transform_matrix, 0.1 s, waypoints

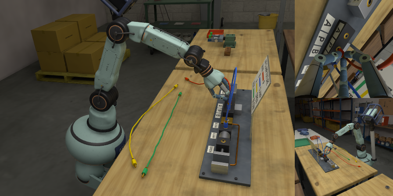R 596 24 91, 61 10 -79, 79 3 61, 8, tips 0 -15 147, 11 3 146, -9 4 146. Base. Camera 639 -1170 706, -30 84 -46, 95 30 -8
matrix: -0.084 0.789 0.609 0.596 0.995 0.029 0.100 0.024 0.061 0.614 -0.787 0.091; gripper: 0.008; thumb: 0.000 -0.015 0.147; index: 0.011 0.003 0.146; middle: -0.009 0.004 0.146
base: 0.000 0.000 0.000

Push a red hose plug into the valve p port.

matrix: -0.084 0.784 0.615 0.593 0.994 0.026 0.103 0.024 0.065 0.620 -0.782 0.076; gripper: 0.000; index: 0.000 0.000 0.140; middle: 0.000 0.002 0.141
base: 0.001 0.000 0.001
